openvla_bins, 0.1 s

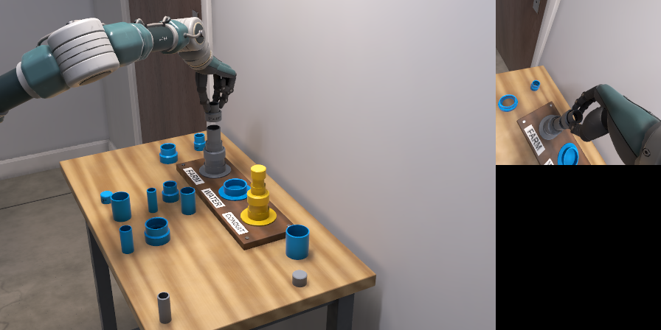R -84 -146 1551, 0 89 46, 60 -37 71, 22, tips 15 28 124, 24 65 126, 6 65 126, -10 43 56, -22 42 51. Base. Camera 796, -1 -88 -47

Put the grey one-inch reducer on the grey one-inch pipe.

128 132 130 128 128 128 18 128 128 128 128 128 128 128 128 128 128 128 128 128 128 128 128 128 128
